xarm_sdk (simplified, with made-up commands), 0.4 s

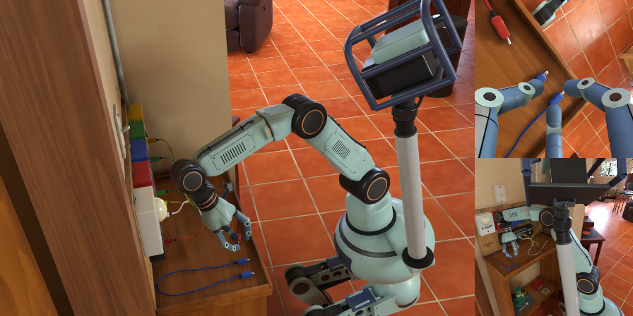R 433 162 87, -45 8 -89, -35 90 25, 26, tips 0 -21 147, 18 10 146, -18 10 147. Base. Camera 589 1074 966, -15 -82 -55, -98 21 -5
arm.set_servo_cartesian([432.5, 161.9, 87.4, 164.3, -22.2, -153.1])
arm.set_gripper_position(154)
arm.move_thumb(0.0, -21.1, 146.8)
arm.move_index(18.0, 10.2, 146.4)
arm.move_middle(-18.0, 10.4, 146.7)
base.move(0.0, 0.0, 0.0)

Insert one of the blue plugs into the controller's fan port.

arm.set_servo_cartesian([437.5, 165.7, 36.9, 162.9, -27.2, -152.4])
arm.set_gripper_position(153)
arm.move_thumb(0.0, -21.2, 146.8)
arm.move_index(18.1, 10.2, 146.4)
arm.move_middle(-18.1, 10.5, 146.7)
